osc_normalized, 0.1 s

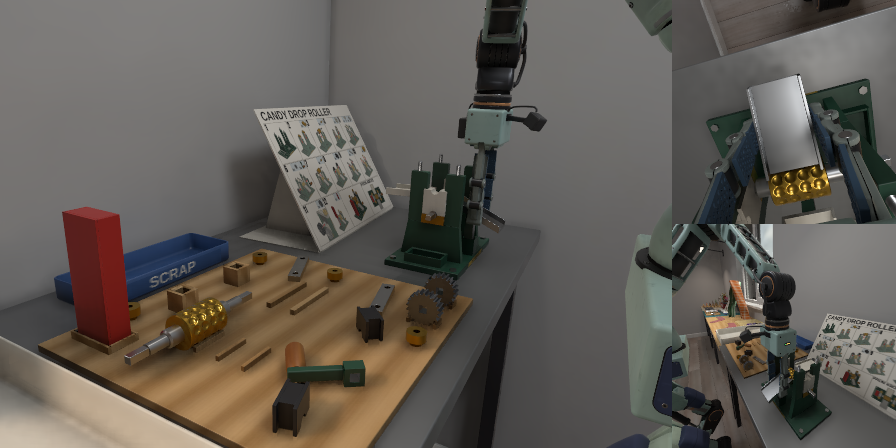R 335 -334 101, 0 -1 -100, 0 100 -1, 55. Base. Camera 150 548 312, 47 -84 -28, -87 -49 3

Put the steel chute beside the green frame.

[0.000, 0.001, -0.013, 0.000, 0.000, 0.000, 0.37, 0.000, 0.000, 0.000]
